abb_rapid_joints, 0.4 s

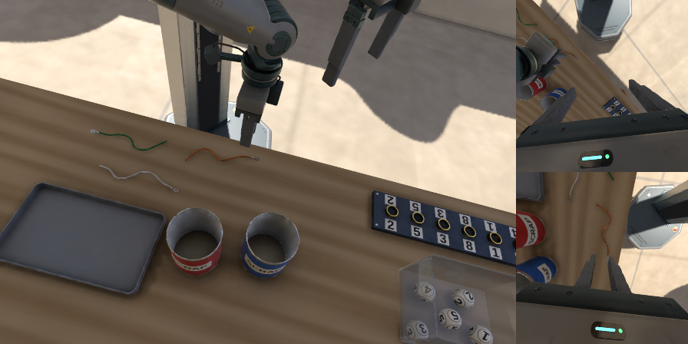R joints -39 137 37 135 108 -58 36, 428 -258 122, 0 -2 -100, -57 82 -1, 30. L joints 116 3 -85 86 -64 98 -94, 513 -97 307, 0 0 -100, 0 100 0, 128. Torso joints 621. Camera 712 -577 662, -31 43 -85, 66 74 13
T_ROB_R: MoveAbsJ [-39.2,137.5,37.3,135.5,108.1,-58.4,36.2], vmax, fine, tool0;
T_ROB_R: g_MoveTo 29.9;
T_ROB_L: MoveAbsJ [116.1,3.4,-84.9,86.2,-64.3,97.8,-94.3], vmax, fine, tool0;
T_ROB_L: g_MoveTo 128.0;
Set_torso [621.2];

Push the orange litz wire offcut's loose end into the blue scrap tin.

T_ROB_R: MoveAbsJ [-50.8,142.6,39.7,135.4,97.2,-53.0,39.3], vmax, fine, tool0;
T_ROB_L: MoveAbsJ [116.2,3.4,-84.9,86.2,-64.3,97.8,-94.2], vmax, fine, tool0;
